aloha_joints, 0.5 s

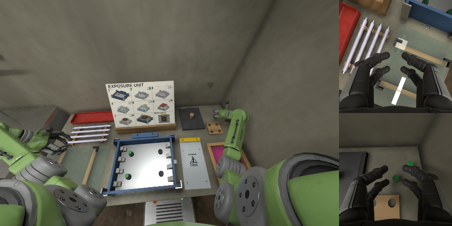R joints 32 1 39 60 45 -74 75, 637 -433 79, 70 0 -72, 1 -100 0, 30, tips 18 -23 146, 18 23 147, -18 24 146, -18 -23 147. L joints 57 19 66 17 87 -154 37, 413 542 170, 15 -40 -91, -93 -36 0, 25, tips 18 21 146, 18 -20 146, -18 -20 146, -18 20 146. Torso joints 746. Base. Camera 109 -5 767, 63 -5 -78, -8 -100 0
[0.988, 0.329, 1.149, 0.293, 1.524, -2.680, 0.638, 0.20, 0.018, 0.021, 0.146, 0.018, -0.020, 0.146, -0.018, -0.020, 0.146, -0.018, 0.020, 0.146, 0.557, 0.026, 0.683, 1.043, 0.793, -1.297, 1.301, 0.24, 0.018, -0.023, 0.146, 0.018, 0.023, 0.147, -0.018, 0.024, 0.146, -0.018, -0.023, 0.147, 0.746, 0.000, 0.000, 0.000]

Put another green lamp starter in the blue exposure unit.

[0.988, 0.329, 1.149, 0.293, 1.524, -2.680, 0.638, 0.20, 0.018, 0.021, 0.146, 0.018, -0.021, 0.146, -0.018, -0.021, 0.146, -0.018, 0.021, 0.146, 0.547, 0.072, 0.628, 0.993, 0.776, -1.224, 1.258, 0.24, 0.018, -0.023, 0.146, 0.018, 0.023, 0.147, -0.018, 0.023, 0.147, -0.018, -0.023, 0.147, 0.746, 0.000, 0.000, 0.000]
